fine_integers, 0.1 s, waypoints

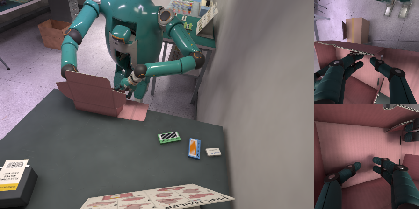R 502 31 827, -27 30 -91, -19 91 36, 27, tips 0 -22 145, 12 22 146, -12 22 146. L 412 128 848, 6 -51 -86, -17 84 -51, 14, tips 0 16 146, 12 -15 147, -12 -15 147. Base. Camera 1112 539 1558, -71 -18 -68, -35 93 12
50209,3091,82716,3498,-28365,-5022,2671,0,-2196,14478,1151,2177,14644,-1152,2192,14642,41189,12766,84846,-2853,30066,-8263,1378,0,1615,14558,1151,-1492,14685,-1152,-1454,14659,0,0,0

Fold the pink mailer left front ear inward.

49780,3110,81640,3465,-28255,-5156,3717,0,-3194,14782,1152,2245,14703,-1151,2222,14673,42209,16683,84757,-2900,29980,-8405,1440,0,1602,14585,1151,-1609,14729,-1152,-1575,14705,-4,17,4
